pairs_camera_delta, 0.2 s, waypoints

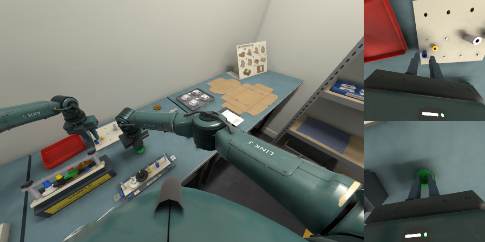R -211 129 598, -6 67 74, 76 -45 47, 18. L -444 85 606, 0 72 70, 93 -25 26, 26. Base. Camera 543, 0 -72 -70

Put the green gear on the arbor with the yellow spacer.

R: position x=+11 y=-5 z=-27 rotation rx=+0.0 ry=+6.2 rz=+6.1 grip=-18 | base forward=+0 left=+0 turn_left=+0.0
